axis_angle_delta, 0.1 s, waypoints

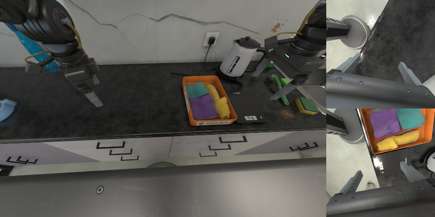R 392 -386 247, 0 0 -100, 100 0 0, 108. L 406 222 228, 0 0 -100, 94 34 0, 108. Base. Head -3 56. Camera 121 -4 522, 56 -3 -83, -5 -100 0

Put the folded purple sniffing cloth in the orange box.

done
